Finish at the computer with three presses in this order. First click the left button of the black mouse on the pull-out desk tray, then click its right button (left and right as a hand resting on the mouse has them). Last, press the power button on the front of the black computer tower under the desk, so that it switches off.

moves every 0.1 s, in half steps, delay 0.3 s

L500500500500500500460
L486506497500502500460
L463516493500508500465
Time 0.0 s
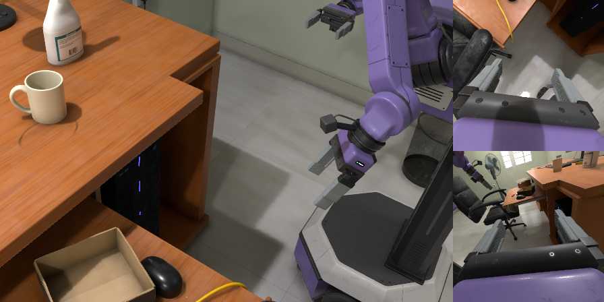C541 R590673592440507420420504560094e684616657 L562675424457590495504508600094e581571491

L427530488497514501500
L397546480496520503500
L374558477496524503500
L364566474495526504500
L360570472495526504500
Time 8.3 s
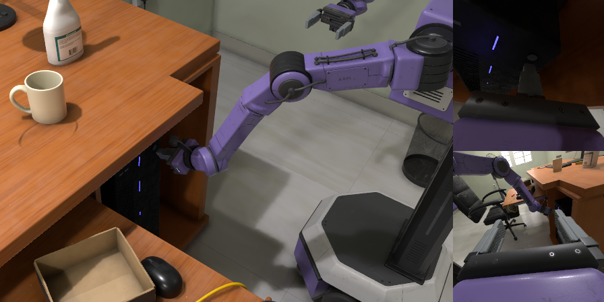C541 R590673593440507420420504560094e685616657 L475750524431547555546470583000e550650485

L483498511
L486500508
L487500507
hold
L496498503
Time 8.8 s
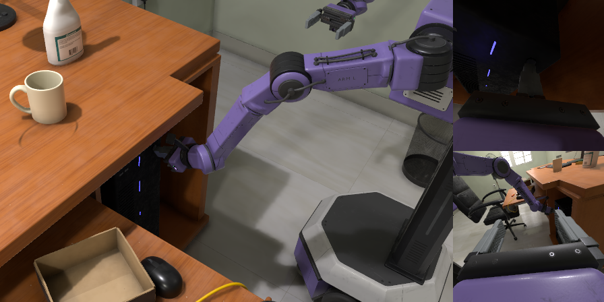C541 R590673593440507420420504560094e685616657 L472750526431547556547470583000e551651486

L512496491e497488485
L532494474500500500540
L559486446500500500540
L579478418500500500540
L586468396500500500540e489426424
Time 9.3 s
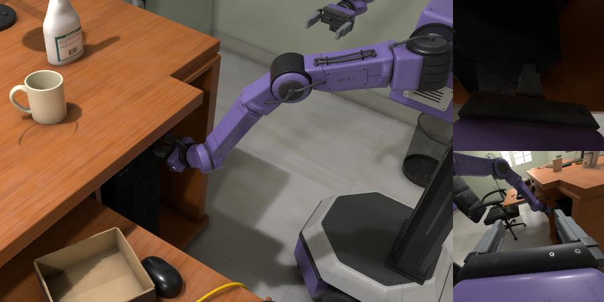C541 R589673593440507420420504560094e684616657 L473749525431547555546470583000e551650485

L582460387500500500540e495428417
L567460398500500500526
L552466417
L531478446
L516488470
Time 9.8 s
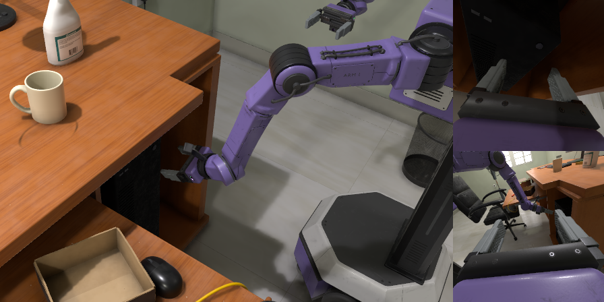C541 R590673592440507420420504560094e684616657 L488744507431547555546470584094e549637472

hold
hold
hold
hold
hold
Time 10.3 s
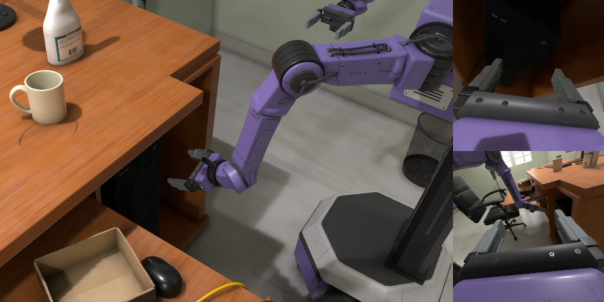C541 R590673593440507420420504560094e684616657 L492741500431547555546470583094e549633467

hold
hold
hold
hold
hold
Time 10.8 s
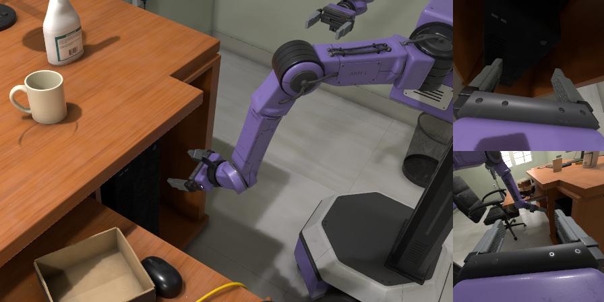C541 R590673593440507420420504560094e684616657 L492741500431547555546470583094e549633467

hold
hold
hold
hold
hold
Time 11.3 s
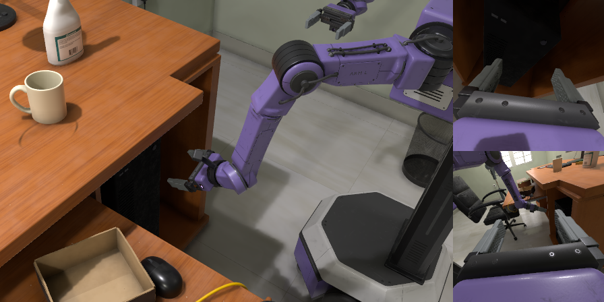C541 R590673593440507420420504560094e684616657 L492741500431547555546470583094e549633467

done
